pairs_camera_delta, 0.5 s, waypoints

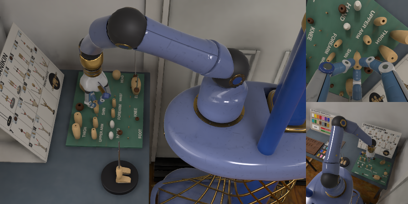R -204 -2 1415, -4 66 75, -100 -1 -5, 12, tips 0 -13 146, 12 6 146, -13 8 146. Base. Camera 1160, 5 -66 -75

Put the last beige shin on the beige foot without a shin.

position x=+31 y=+0 z=-101 rotation rx=+0.1 ry=+1.6 rz=+2.5 grip=-12 thumb thumb_x=+0 thumb_y=+12 thumb_z=-6 index index_x=-16 index_y=-8 index_z=-9 middle middle_x=+15 middle_y=-8 middle_z=-8
